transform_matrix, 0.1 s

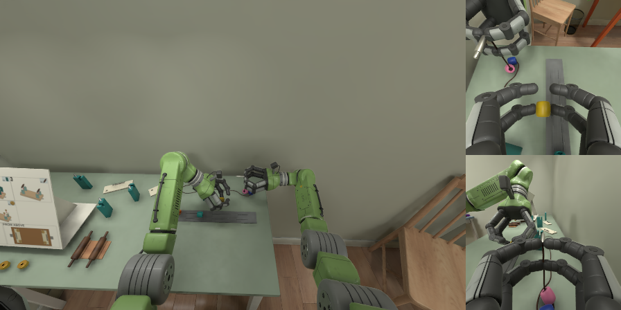R 609 -26 103, -1 100 -4, 100 1 0, 1, tips 19 -9 131, 18 8 131, -18 5 130, -18 -5 131. L 525 41 74, -1 -65 -76, -100 1 1, 15, tips 18 16 131, 18 -15 130, -18 -17 132, -18 18 132. Base. Camera 118 2 664, 76 2 -65, 3 -100 0
right matrix: 0.001 1.000 -0.013 0.609 0.037 0.013 0.999 -0.026 0.999 -0.002 -0.037 0.103; gripper: 0.001; thumb: 0.019 -0.009 0.131; index: 0.018 0.008 0.131; middle: -0.018 0.005 0.130; ring: -0.018 -0.005 0.131
left matrix: -0.001 -1.000 -0.008 0.525 -0.760 0.006 -0.650 0.041 0.650 0.006 -0.760 0.074; gripper: 0.015; thumb: 0.018 0.016 0.131; index: 0.018 -0.015 0.130; middle: -0.018 -0.017 0.132; ring: -0.018 0.018 0.132
base: 0.000 0.000 0.000

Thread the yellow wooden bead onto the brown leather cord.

right matrix: 0.002 1.000 -0.014 0.610 0.036 0.014 0.999 -0.026 0.999 -0.002 -0.036 0.102; gripper: 0.000; thumb: 0.019 -0.001 0.126; index: 0.018 -0.005 0.123; middle: -0.018 -0.006 0.123; ring: -0.018 0.006 0.123
left matrix: 0.005 -1.000 0.001 0.566 -0.766 -0.005 -0.643 0.032 0.643 0.002 -0.766 0.105; index: 0.018 -0.016 0.131; middle: -0.018 -0.013 0.131; ring: -0.018 0.013 0.130
